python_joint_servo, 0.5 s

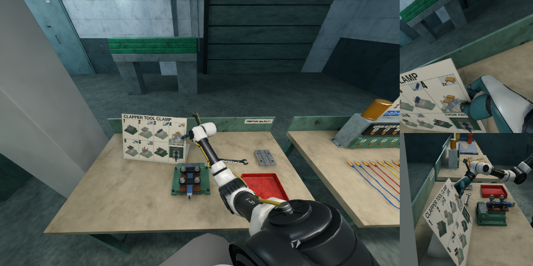R joints 28 16 83 27 -65 76, 641 -290 1010, 46 71 -54, 59 -69 -41, 0, tips 15 38 124, 23 51 124, 7 51 124, -10 42 56, -22 42 51. Torso joints 456. Base. Camera 64 -49 1568, 65 -41 -65, -53 -85 0
arm.servo_j([0.483, 0.286, 1.443, 0.465, -1.126, 1.327])
arm.gripper.move(0.000)
arm.move_thumb(0.015, 0.038, 0.124)
arm.move_index(0.023, 0.051, 0.124)
arm.move_middle(0.007, 0.051, 0.124)
arm.move_ring(-0.010, 0.042, 0.056)
arm.move_little(-0.022, 0.042, 0.051)
torso.move(0.456)
base.move(0.000, 0.000, 0.000)

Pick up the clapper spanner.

arm.servo_j([0.515, 0.430, 1.345, 0.691, -1.102, 1.181])
arm.move_thumb(0.016, 0.052, 0.119)
arm.move_index(0.022, 0.045, 0.122)
arm.move_middle(0.006, 0.045, 0.121)
arm.move_ring(-0.011, 0.042, 0.056)
arm.move_little(-0.021, 0.042, 0.051)
